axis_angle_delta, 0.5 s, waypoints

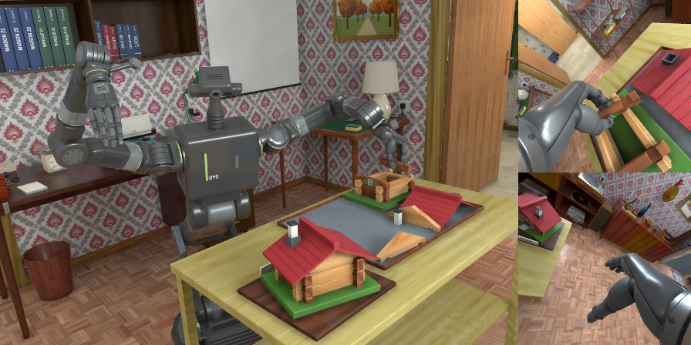R 432 -373 1208, 0 0 -100, 100 0 0, 96, tips 15 -12 123, 21 106 124, 4 106 125, -13 107 122, -28 104 102. L 338 582 943, 0 0 -100, 6 -100 0, 13, tips 15 -31 124, 24 -59 126, 7 -60 125, -10 -42 56, -22 -42 51. Base. Camera 1613 -444 1445, -89 34 -31, 38 92 -7

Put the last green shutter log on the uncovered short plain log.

right position: -0.1 0.0 0.0
left position: -3.6 3.9 -2.0; rotation: 0.01 -0.03 1.00 9.6; gripper: 0.1; thumb: 0.1 -1.3 -0.4; index: -0.1 0.7 -0.2; middle: -0.1 0.7 -0.3; ring: 0.0 0.0 0.0; little: 0.0 0.0 0.0
base: 0.0 0.0 0.0
